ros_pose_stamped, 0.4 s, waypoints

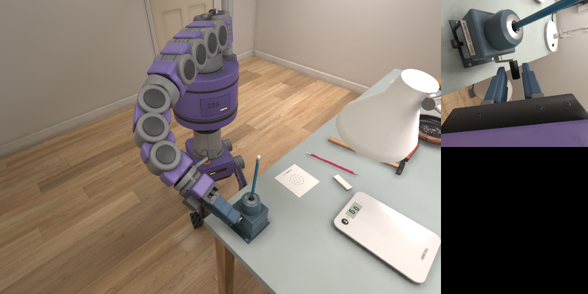R 752 -200 105, 60 54 -59, 59 20 78, 29. Camera 1050 -339 619, -70 28 -66, 39 92 -2
pose: {position: {x: 0.7517, y: -0.1998, z: 0.1050}, orientation: {x: 0.461, y: 0.763, z: 0.432, w: 0.135}}
gripper: {position: 0.0288}

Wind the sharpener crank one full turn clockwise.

pose: {position: {x: 0.7522, y: -0.1997, z: 0.1057}, orientation: {x: 0.461, y: 0.763, z: 0.433, w: 0.136}}
gripper: {position: 0.0258}
